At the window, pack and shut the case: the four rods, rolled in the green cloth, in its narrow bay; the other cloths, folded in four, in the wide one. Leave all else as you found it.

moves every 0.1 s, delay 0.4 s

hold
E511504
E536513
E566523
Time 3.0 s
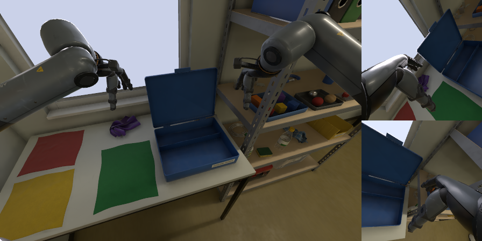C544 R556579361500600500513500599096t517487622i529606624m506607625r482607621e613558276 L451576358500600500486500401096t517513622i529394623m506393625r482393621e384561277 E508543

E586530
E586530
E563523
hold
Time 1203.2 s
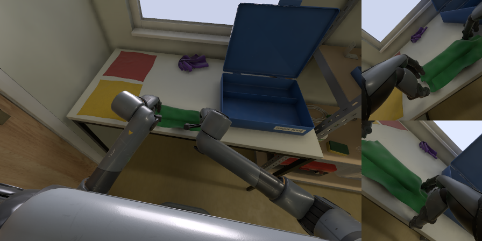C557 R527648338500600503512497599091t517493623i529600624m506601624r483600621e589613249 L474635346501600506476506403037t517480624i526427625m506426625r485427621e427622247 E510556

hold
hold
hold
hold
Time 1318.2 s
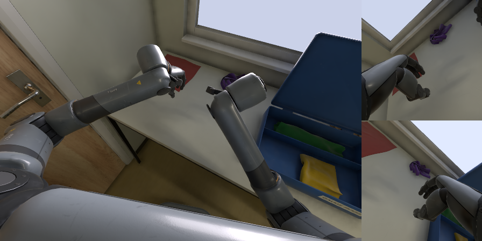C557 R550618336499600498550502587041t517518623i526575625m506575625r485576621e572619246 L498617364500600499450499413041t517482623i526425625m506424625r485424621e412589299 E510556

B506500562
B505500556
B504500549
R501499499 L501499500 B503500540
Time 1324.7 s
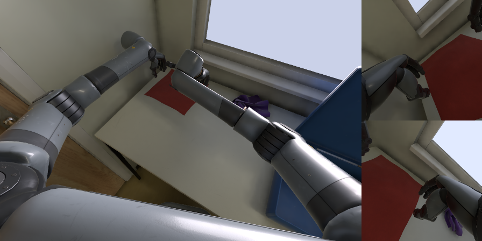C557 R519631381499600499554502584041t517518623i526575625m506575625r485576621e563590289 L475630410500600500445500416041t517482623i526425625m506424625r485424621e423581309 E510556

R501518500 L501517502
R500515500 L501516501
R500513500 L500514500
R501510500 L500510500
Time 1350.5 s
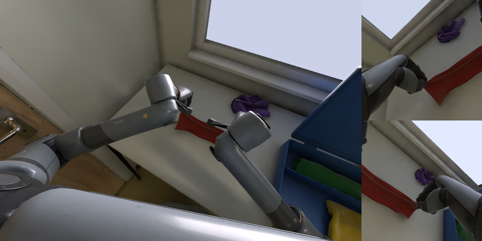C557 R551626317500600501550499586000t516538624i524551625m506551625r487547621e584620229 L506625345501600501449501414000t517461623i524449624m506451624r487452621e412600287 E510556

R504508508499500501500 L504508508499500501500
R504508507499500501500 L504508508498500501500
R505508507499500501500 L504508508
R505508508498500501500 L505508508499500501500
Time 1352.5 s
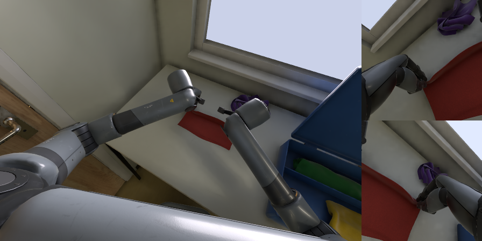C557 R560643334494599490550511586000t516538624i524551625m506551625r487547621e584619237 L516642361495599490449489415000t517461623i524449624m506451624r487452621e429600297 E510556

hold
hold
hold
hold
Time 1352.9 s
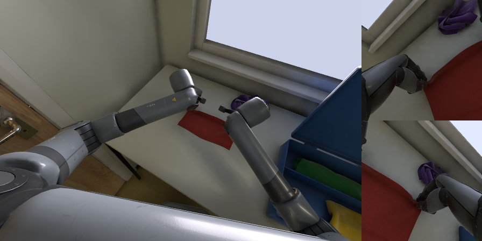C557 R561644335493599490550512586000t516538624i524551625m506551625r487547621e584619238 L517643363493599490449488415000t517461623i524449624m506451624r487452621e431600298 E510556

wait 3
Lt503475489m500508496
Rt503520492i499489495m500497497r500505500 L500500500499500500500t502482493i499508496m500503498r500496500
Rt502503497i500505500m500507499r499513500 Lt501498498i500496499m500492500r499489501
R500499500t501490500i501512500m500515501r499516500 Lt500510500i501486500m500485500r499485500
Rt501486500i501515500m500514500r499511500 Lt500514501i501485501r498483501
Rt500485501i501514499m500511500r499509500 Lt500515501i501487500m500487500r499489499
Rt500493501i501507500m500504500r499506500 Lt500507500i500495500m500494500
Rt500498500i500501499 Lt500502500
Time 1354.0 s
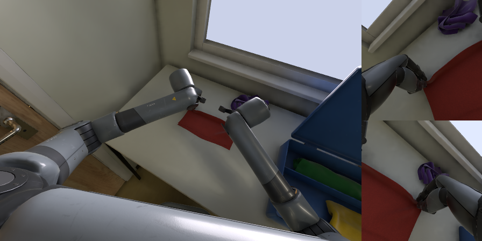C557 R561644335493599490550512586000t516539623i524553626m506553624r487552621e584619238 L516643363494599489449487415000t517461623i524447624m506449624r487449621e431600298 E510556

Rt500501500i500499500 Lt500499500
L500499500
hold
R501499500499500499500
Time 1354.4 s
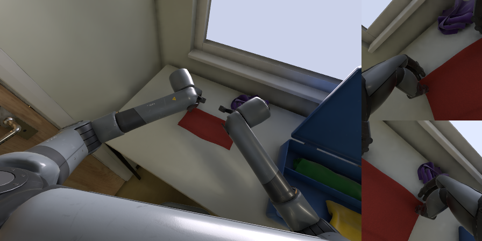C557 R561644335493599490550512586025t517526623i525568625m506567624r486565621e584619238 L517643363494599489449487415025t517474623i525432624m506433624r486433621e431600298 E510556

L500499500
R500499500
L500499500
R500499500
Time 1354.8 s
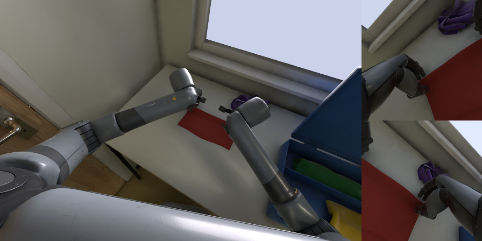C557 R561644335493599490550512586024t517526623i525567625m506567625r486567621e584619238 L517643363494599489449487415025t517474623i525433624m506433624r486432621e431600298 E510556

L499499500
hold
L500500500500499500500
hold
hold
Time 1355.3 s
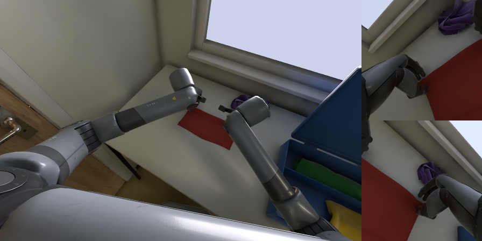C557 R562643335494599489550513586024t517526623i525567625m506567625r486568621e584618239 L517642363494599489449487415024t517474623i525433624m506433624r486432621e431600299 E510556

R501496500t500497500i500502500m500502500r500502500 L500498500
R501491500501500500500t500492500i501508500m500508500r499508500e504497502 L500496500
R501484501502500499500t500487500i501513500m500513500r499511500 L500493500501500499500
R501479501502500499500t500489500m500512500r499511500 L500490500
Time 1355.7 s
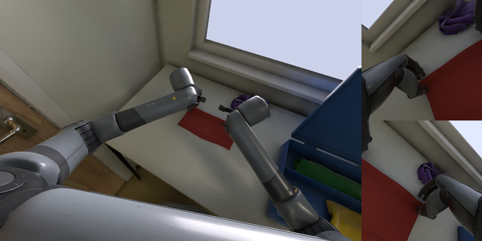C557 R562643335494599489550513586024t517526623i525567625m506567625r486568621e584618239 L517642363494599489450487414024t517474623i525433624m506433624r486432621e431600299 E510556

R501475500502499499500i501507500 L500488501
R499474499503497499500 L500487501501501500500
R495480499504492499500 L500487501
R492486498503486499500t500499500 L500487501501500499500
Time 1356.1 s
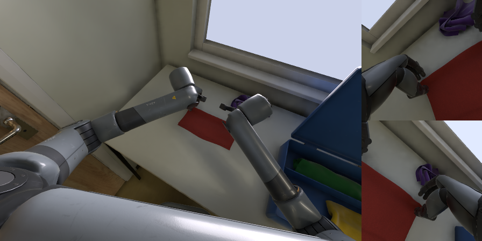C557 R562640335495599490550511586038t517520623i526574625m506574625r485574621e585618239 L517641363494599490450488414024t517474623i525433624m506433624r486432621e431600299 E510556

R491491497502483499500 L499486501502500499500
R490493497502483499500 L498487501502500499500e495495503
R490495497502483499500 L496488502502500499500
R490496498502483500500 L494489503502500499500
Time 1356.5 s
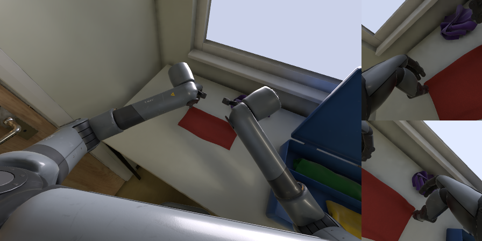C557 R562631335496600494547507588051t517513623i527581625m506581625r484581621e586617241 L517636363495599491449489415024t517474623i525433624m506433624r486432621e430599300 E510556

R490497498502484500500 L492491505502500499500
R490497498501484500500 L491492506502500498500
R490498498501483500500 L490494505502500498500
R490498499501483500500 L489495505502500499500
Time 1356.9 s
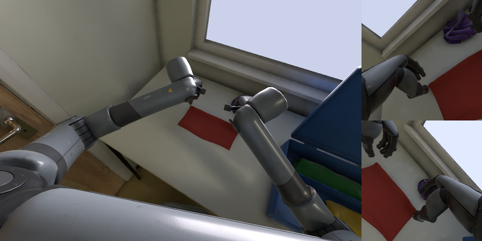C557 R558627334499600497524503597052t517513623i527581625m506581625r484581621e590616239 L516631364496600493449492414024t517474623i525433624m506433624r486432621e428597301 E510556

R490499499501483500500 L489495506502500499500
R490499500501483500500 L490494506
R490499500500484501500 L490495506501500500500
R490500501500484500500 L489495507501500500500
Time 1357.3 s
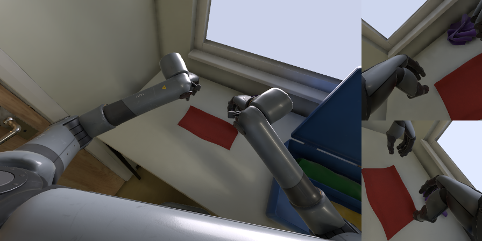C557 R553625334500600499496501600052t517513623i527581625m506581625r484581621e593614238 L512627366499600497449497414024t517474623i525433624m506433624r486432621e425596300 E510556

R489502502500483500500 L489496506501500499500
R488503502500483500500 L489496506
R488503502500483500500 L489495506
R488504502500484500500 L490494507
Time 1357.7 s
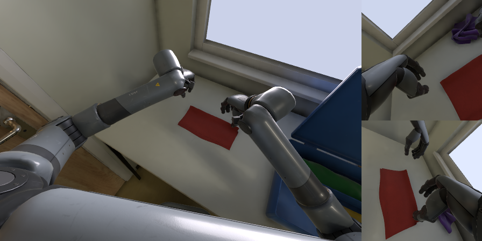C557 R549625333500600500471500596052t517513623i527581625m506581625r484581621e596612238 L508624369500600499449499414024t517474623i525433624m506433624r486432621e422595299 E510556

R488505502500484501500 L490495507
R487506503499483501500 L489496507
R487507503500483500500 L489496507
R487508504500484500500 L490496507
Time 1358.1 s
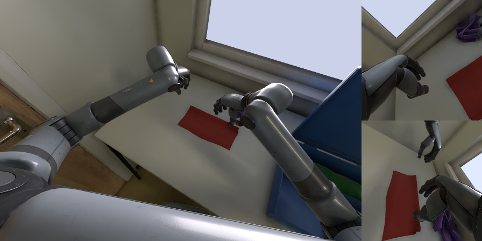C557 R544626334501600500448500585052t517513623i527581625m506581625r484581621e599610242 L503622372500600500449500414024t517474623i525433624m506433624r486432621e419594298 E510556

R488508503500485500500 L491496506
R489506503500487500500 L492497505
R492505502500490500500 L493498504
R495504502500494501500 L495498502
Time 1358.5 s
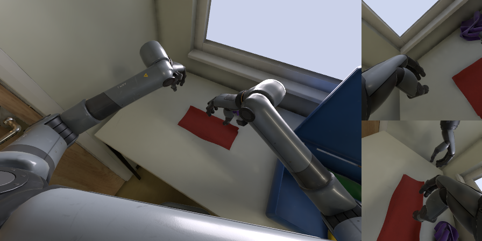C557 R538629335500600500428500569052t517513623i527581625m506581625r484581621e600607247 L498620375500600500449500414024t517474623i525433624m506433624r486432621e417592298 E510556

R497502501500497501500 L498499501
R499500500500499500500
hold
hold
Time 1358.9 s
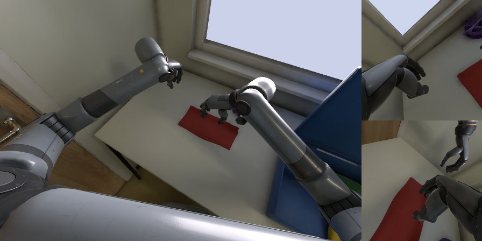C557 R533632337501600500416500554052t517513623i527581625m506581625r484581621e599606252 L495619377500600500449500414024t517474623i525433624m506433624r486432621e415591298 E510556

hold
R500502500
R501505501
R501509501
R501511501
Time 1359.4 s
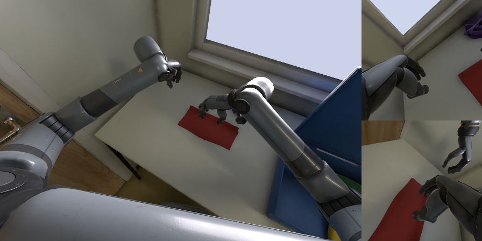C557 R533632337500600500414500551052t517513623i527581625m506581625r484581621e599606253 L494619378500600500449500414024t517474623i525433624m506433624r486432621e415591299 E510556

R502514501500501500500
R502515501
R501516500
R501516500
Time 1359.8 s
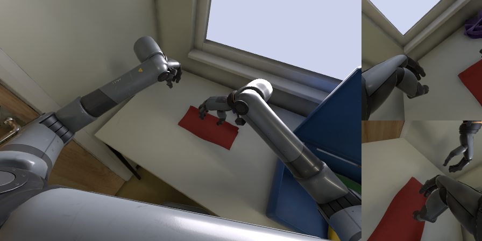C557 R533635337500600500414500551052t517513623i527581625m506581625r484581621e598606252 L494619378500600500449500414024t517474623i525433624m506433624r486432621e415591299 E510556

R500514501
R500511500
R500509500
R500506500
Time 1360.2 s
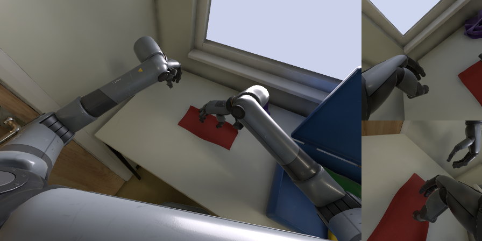C557 R534642338500600500415500552052t517513623i527581625m506581625r484581621e598607251 L494619378500600500449500414024t517474623i525433624m506433624r486432621e415591299 E510556

R500503500
hold
hold
hold
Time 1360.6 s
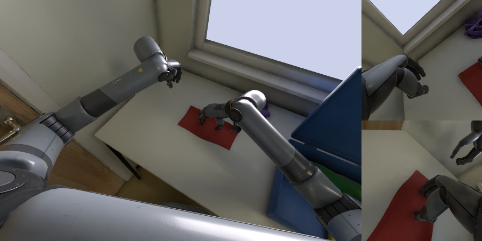C557 R534646338500600500415500552052t517513623i527581625m506581625r484581621e597608250 L494619378500600500449500414024t517474623i525433624m506433624r486432621e415591299 E510556

R500501499
R500502500
R500503500m500499499
hold
R500503500500501500500
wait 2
Rm500501501
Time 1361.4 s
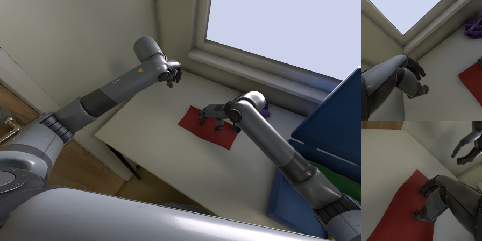C557 R534647338500600500415500552052t517512623i527581625m506581624r484581621e597608250 L494619378500600500449500414024t517474623i525433624m506433624r486432621e415591299 E510556

Rt501501501
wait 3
Rt501501500
R501504499499500499500
hold
R500503500
hold
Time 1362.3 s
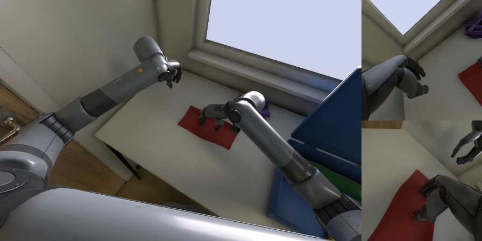C557 R534647338500600500415500553052t516512624i527581625m506581625r484581621e597608250 L494619378500600500449500414024t517474623i525433624m506433624r486432621e415591299 E510556

hold
Rt501500499
hold
R501504499
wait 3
R501503500500499500500t499500500
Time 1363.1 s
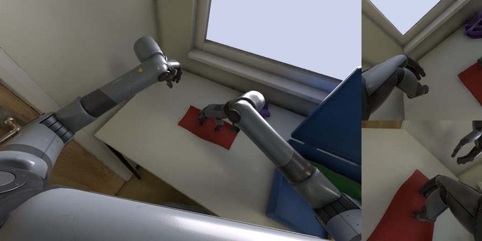C557 R534647338501600500415500553051t517513623i527581625m506581624r484581621e597608250 L494619378500600500449500414024t517474623i525433624m506433624r486432621e415591299 E510556

R501504500500500501500
R501504499500500501500t499500501
hold
R500503500
hold
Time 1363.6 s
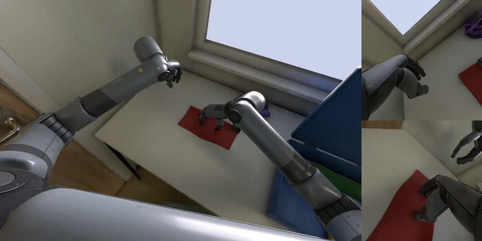C557 R534647338500600501415499552051t517513623i527581625m506581624r484581621e597608250 L494619378500600500449500414024t517474623i525433624m506433624r486432621e415591299 E510556

Rt500499500
R501504500
Rt500499500
hold
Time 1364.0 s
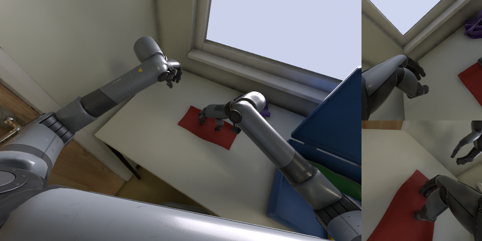C557 R534647338500600501415499552051t517513624i527581625m506581625r484581621e597608250 L494619378500600500449500414024t517474623i525433624m506433624r486432621e415591299 E510556

hold
hold
R501503500500500500500
hold
hold
R501504500t500498500
Rm500500499
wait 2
Rt500504500i500495500m500496500r500495500
Rt500505500m500496501
R501503500m500496501r500495500
Rt500505500i500495500m500496500r500495500
Ri500495500m500495500r500495500
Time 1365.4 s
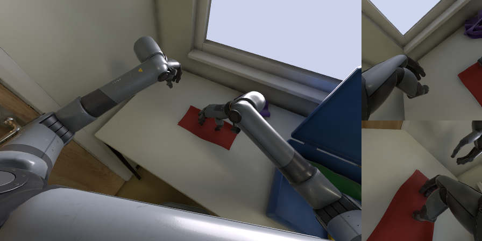C557 R534647338500600501415500552052t517513624i527581625m506581624r484581621e597608250 L494619378500600500449500414024t517474623i525433624m506433624r486432621e415591299 E510556

R500504500t500504500i500495500m500495500r500495500
Rt500505500i500495500m500495500r500495500
Ri500495500m500495500r500495500
Rt500505500i500495500m500495500r500495500
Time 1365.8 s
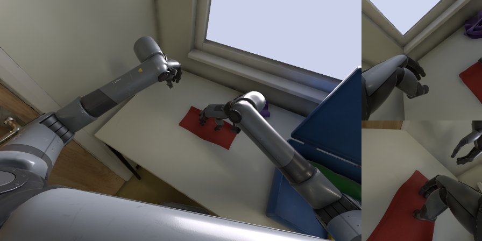C557 R534647338500600501415500552044t517515624i526576625m506576624r485574621e597608250 L494619378500600500449500414024t517474623i525433624m506433624r486432621e415591299 E510556

R500503500t500505500i500495500m500495500r500495500
Rt500506500i499495500m500495500r500495500 L499501501
Rt500506500i499495500m500495500r500494500 L500501500
Rt501506500i499494500m500495500r500494500 L500500500
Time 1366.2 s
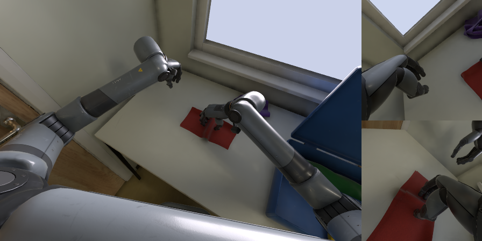C557 R534647338500600501415500552036t516518624i526570625m506570625r486568621e597608250 L494619378500600500449500414024t517474623i525433624m506433624r486432621e415591299 E510556

Rt501507500i499494500m500495500r501494500
Rt501507500i499494500m500495500r501494500
Rt500507500i499494500m500495500r501494500
Rt500507500i499494500m500495500r501494500
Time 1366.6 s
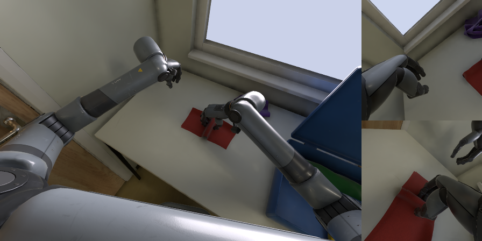C557 R534647338500600501415500552025t516522624i525564625m506564625r486561621e597608250 L494619378500600500449500414024t517474623i525433624m506433624r486432621e415591299 E510556

Rt500507500i499493500m500495500r501494500
Rt500507500i499493500m500495500r501494499
Rt501507500i499493499m500495500
Rt501508499m500494499
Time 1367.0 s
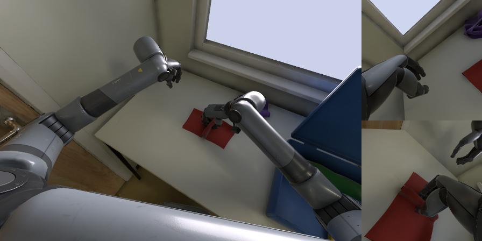C557 R534647338500600501415500552013t516528624i524557625m506558625r487554621e597608250 L494619378500600500449500414024t517474623i525433624m506433624r486432621e415591299 E510556

Rt501503499i500496499m500494500r500499500
Rt502514496i499492497m500496498
Rt503524491i499486494m500494496
Rt504532487i499482492m500493495
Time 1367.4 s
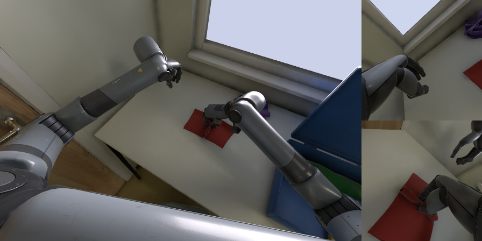C557 R534647338500600501415499552002t516533625i524551625m506553625r487548621e597608250 L494619378500600500449500414024t517474623i525433624m506433624r486432621e415591299 E510556

Rt504532487
R501503500
hold
hold
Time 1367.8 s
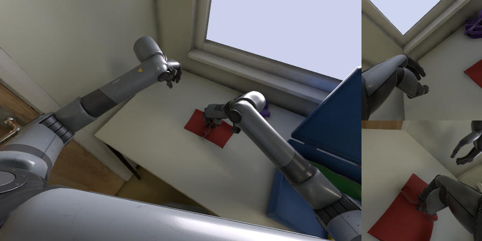C557 R534647338500600501415499552001t516533624i524549624m506551625r487547621e597608250 L494619378500600500449500414024t517474623i525433624m506433624r486432621e415591299 E510556

hold
R501504500
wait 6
R500503499
hold
R501504500
hold
hold
R501503500
hold
